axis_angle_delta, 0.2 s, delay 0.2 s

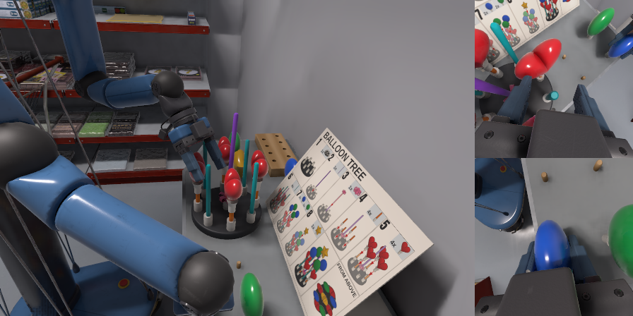R 550 -241 77, -14 40 -91, 95 32 0, 42. L 498 14 213, 55 -33 -77, -51 -86 0, 63. Base. Camera 644 -562 622, -12 84 -53, 98 17 6

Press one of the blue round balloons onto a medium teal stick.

right position: 0.1 0.4 3.3; gripper: 3.6
left position: -0.4 0.7 3.0; rotation: 0.07 0.34 -0.94 0.8
base: 0.0 0.0 0.0
